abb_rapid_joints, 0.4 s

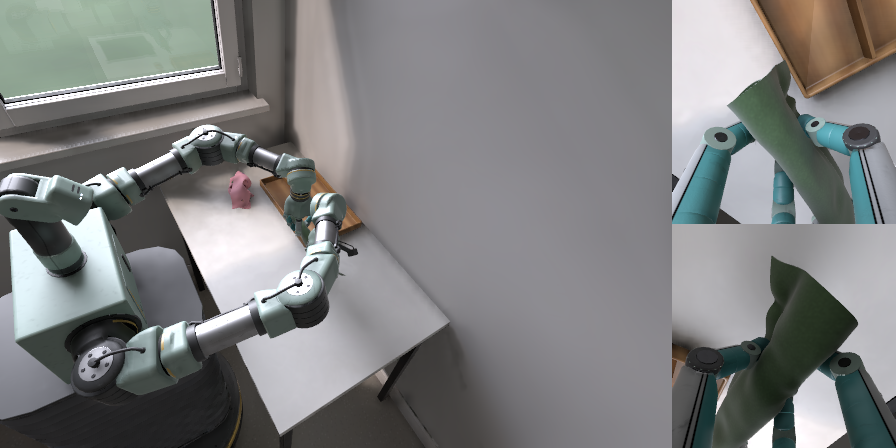R joints 102 14 -103 71 -107 102 22, 583 -67 895, 0 0 -100, -100 -2 0, 16, tips 0 -22 147, 10 7 146, -12 7 146. L joints 100 17 -98 72 -114 107 22, 585 86 895, 0 0 -100, 100 2 0, 15, tips 0 20 146, 12 -7 146, -10 -6 146. Torso joints 255. Base. Camera 198 -599 1788, 42 53 -73, 85 -52 11
T_ROB_R: MoveAbsJ [102.4,14.1,-102.7,71.0,-107.4,102.2,21.8], vmax, fine, tool0;
T_ROB_R: g_MoveTo 15.8;
T_ROB_R: Set_thumb [0.0,-21.9,146.7];
T_ROB_R: Set_index [9.8,6.7,146.1];
T_ROB_R: Set_middle [-12.0,7.1,145.9];
T_ROB_L: MoveAbsJ [99.8,17.0,-97.5,72.2,-114.0,107.0,21.6], vmax, fine, tool0;
T_ROB_L: g_MoveTo 14.8;
T_ROB_L: Set_thumb [0.0,20.3,146.5];
T_ROB_L: Set_index [12.1,-7.1,146.4];
T_ROB_L: Set_middle [-10.0,-6.5,146.3];
Set_torso [254.9];
Set_base [0.0,0.0,0.0];

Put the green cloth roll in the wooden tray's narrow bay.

T_ROB_R: g_MoveTo 14.8;
T_ROB_R: Set_thumb [0.0,-20.6,146.2];
T_ROB_R: Set_index [9.6,5.4,145.9];
T_ROB_R: Set_middle [-11.3,7.1,145.9];
T_ROB_L: Set_thumb [0.0,20.0,146.4];
T_ROB_L: Set_index [12.0,-7.0,146.4];
T_ROB_L: Set_middle [-10.0,-5.9,146.2];
Set_base [1.7,12.3,0.0];
